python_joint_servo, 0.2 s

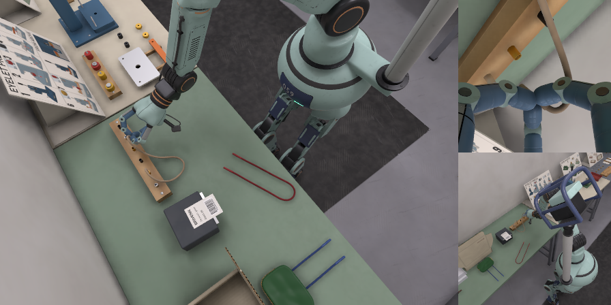R joints 22 40 114 -24 -40 -1, 595 -186 89, 83 -8 -56, 56 18 81, 1, tips 0 -7 128, 8 3 132, -9 3 132. Torso joints 276. Base. Camera 602 326 856, -24 -33 -91, -76 65 -4
arm.servo_j([0.376, 0.704, 1.994, -0.413, -0.695, -0.021])
arm.gripper.move(0.001)
arm.move_thumb(0.000, -0.007, 0.128)
arm.move_index(0.008, 0.003, 0.132)
arm.move_middle(-0.009, 0.003, 0.132)
torso.move(0.276)
base.move(0.000, 0.000, 0.000)

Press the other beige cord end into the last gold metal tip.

arm.servo_j([0.367, 0.762, 1.965, -0.379, -0.784, 0.045])
arm.gripper.move(0.000)
arm.move_thumb(0.000, 0.001, 0.123)
arm.move_index(-0.009, -0.006, 0.115)
arm.move_middle(0.010, -0.006, 0.115)
